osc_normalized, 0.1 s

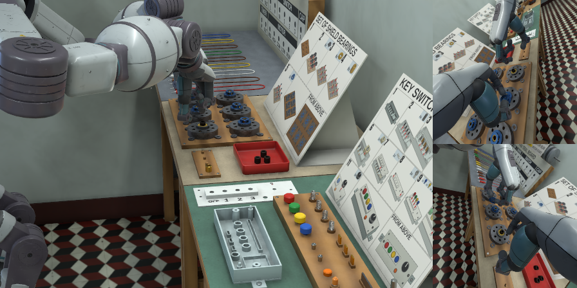R 520 -348 67, -3 -2 -100, 79 62 -3, 31, tips 24 22 137, 24 92 137, 9 55 92. L 570 -181 62, 1 0 -100, -36 93 -1, 6, tips 24 -38 134, 27 -73 136, 9 -55 79. Base. Camera -86 -1876 707, 36 84 -40, 92 -40 -1

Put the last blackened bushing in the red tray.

[0.051, 0.034, -0.006, 0.008, -0.012, -0.030, 0.66, -0.001, 0.021, -0.003, 0.001, -0.024, 0.002, 0.000, 0.000, 0.000, 0.000, 0.000, 0.000, 0.000, 0.000, 0.000, 1.00, -0.001, 0.006, 0.006, 0.000, 0.000, 0.000, 0.000, 0.000, 0.000, 0.000, 0.000, 0.000]
